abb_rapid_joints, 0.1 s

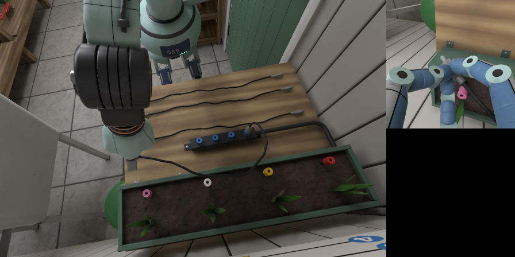R joints 13 34 61 -16 69 -63, 588 -205 946, 3 -31 -95, 56 79 -24, 2, tips 0 -5 141, 11 1 144, -10 1 144. Torso joints 161. Base. Camera 747 -68 1353, -40 4 -92, 28 96 -8
MoveAbsJ [12.6,33.9,61.4,-15.6,69.2,-63.1], vmax, fine, tool0;
g_MoveTo 1.8;
Set_thumb [0.0,-5.3,141.0];
Set_index [11.1,1.3,144.1];
Set_middle [-10.0,1.2,143.9];
Set_torso [160.7];
Set_base [0.0,0.0,0.0];

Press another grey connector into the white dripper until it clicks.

MoveAbsJ [15.3,31.2,60.5,0.6,67.4,-67.3], vmax, fine, tool0;
g_MoveTo 12.8;
Set_thumb [0.0,5.8,134.0];
Set_index [-15.6,-9.4,124.0];
Set_middle [16.1,-9.6,123.8];
